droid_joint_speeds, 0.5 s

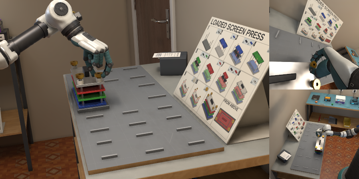R joints 27 22 84 -9 -89 50, 524 -464 993, 0 0 -100, 53 -85 0, 18, tips 16 31 124, 25 62 125, 6 65 125, -9 40 58, -21 40 53. Torso joints 442. Base. Camera -192 -1424 1327, 64 70 -32, 73 -68 -7

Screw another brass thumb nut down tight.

[0.20, -0.15, -0.31, -0.38, -0.24, 0.55, 0.98, 0.004, 0.015, -0.009, -0.003, -0.005, -0.004, 0.000, -0.011, -0.005, -0.001, 0.003, -0.003, -0.001, 0.003, -0.005, 0.000, 0.000, 0.000, 0.000]
